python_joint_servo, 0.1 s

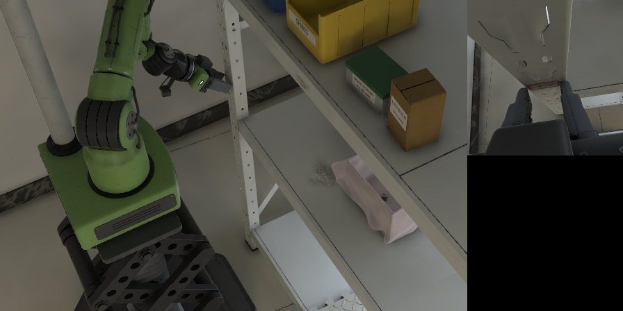R joints -52 61 10 122 49 -25 68, 382 249 134, 70 0 -71, 0 -100 0, 37. Torso joints 190. Camera -140 -1116 1522, 24 61 -76, 89 -45 -8
arm.servo_j([-0.914, 1.066, 0.169, 2.135, 0.855, -0.431, 1.184])
arm.gripper.move(0.037)
torso.move(0.190)

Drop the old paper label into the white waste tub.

arm.servo_j([-0.909, 1.070, 0.165, 2.118, 0.854, -0.441, 1.171])
arm.gripper.move(0.035)
